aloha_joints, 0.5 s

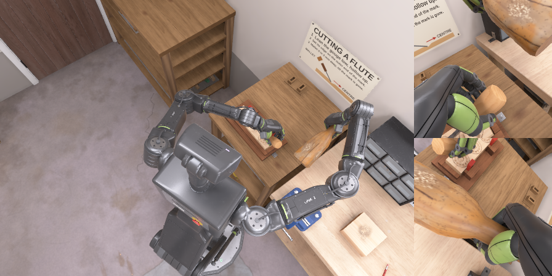R joints 97 36 -88 55 102 -91 -56, 580 -301 1090, -11 -39 -91, 22 88 -41, 0, tips 15 45 121, 21 49 125, 4 44 122, -12 47 122, -28 49 109. L joints 68 21 -75 106 51 -61 60, 450 -102 1012, -13 -34 -93, -86 51 -7, 32, tips 16 -22 124, 22 -70 125, 4 -68 125, -12 -64 122, -27 -65 109. Torso joints 479. Base. Camera -173 -203 2278, 33 26 -91, 59 -81 -2
[1.189, 0.360, -1.310, 1.853, 0.882, -1.066, 1.043, 0.33, 0.016, -0.022, 0.124, 0.022, -0.070, 0.125, 0.004, -0.068, 0.125, -0.012, -0.064, 0.122, -0.027, -0.065, 0.109, 1.699, 0.635, -1.545, 0.953, 1.786, -1.593, -0.981, 0.00, 0.015, 0.045, 0.121, 0.021, 0.049, 0.125, 0.004, 0.044, 0.122, -0.012, 0.047, 0.122, -0.028, 0.049, 0.109, 0.479, 0.000, 0.000, 0.000]

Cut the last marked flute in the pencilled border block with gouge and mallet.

[1.136, 0.345, -1.299, 1.808, 0.783, -1.081, 1.174, 0.18, 0.017, -0.059, 0.110, 0.021, -0.048, 0.118, 0.005, -0.057, 0.121, -0.012, -0.058, 0.120, -0.027, -0.065, 0.109, 1.700, 0.616, -1.543, 0.911, 1.800, -1.622, -0.991, 0.00, 0.024, 0.078, 0.101, 0.016, 0.012, 0.099, 0.005, 0.036, 0.117, -0.012, 0.047, 0.122, -0.028, 0.049, 0.109, 0.479, 0.000, 0.000, 0.000]
